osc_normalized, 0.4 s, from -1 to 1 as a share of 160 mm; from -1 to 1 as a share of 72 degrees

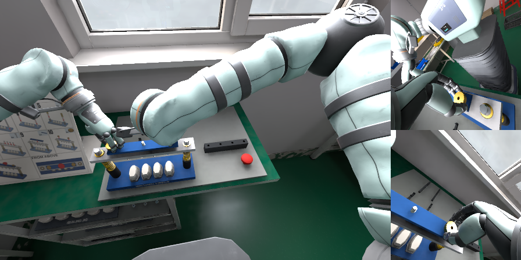R 424 2 205, 0 4 -100, 97 -26 -1, 21, tips 15 21 105, 21 54 105, 6 54 105. L 423 168 204, -3 3 -100, 57 82 1, 21, tips 13 -21 105, 21 -54 106, 5 -55 105. Base. Head -9 41. Camera 150 -12 550, 64 -12 -76, -16 -99 2

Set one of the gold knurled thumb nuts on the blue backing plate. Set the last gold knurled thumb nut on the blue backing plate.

[-0.004, 0.011, 0.003, -0.008, 0.000, 0.375, 0.22, -0.002, -0.037, 0.006, 0.002, 0.045, 0.000, 0.000, 0.038, -0.001, 0.001, -0.001, 0.006, -0.007, -0.005, 0.373, 0.22, -0.002, 0.037, 0.002, 0.001, -0.048, 0.001, 0.000, -0.037, 0.002, 0.000, 0.000, 0.000, 0.000, 0.000]
